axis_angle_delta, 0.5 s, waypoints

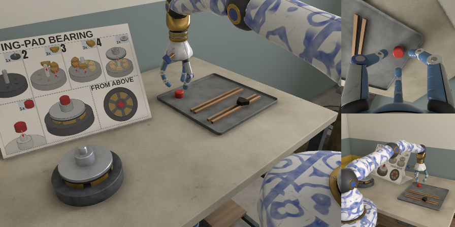R 701 -111 61, -1 0 -100, 100 -5 -1, 52, tips 0 -34 147, 30 17 147, -29 17 147. Base. Camera 27 452 479, 67 -52 -53, -62 -78 -3

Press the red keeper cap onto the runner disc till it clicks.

position: 0.3 0.0 -1.2; rotation: 0.58 -0.78 -0.24 0.5; gripper: 3.4; thumb: 0.0 0.9 -0.3; index: -1.2 -0.7 -0.4; middle: 1.1 -0.7 -0.4
base: 0.0 0.0 0.0
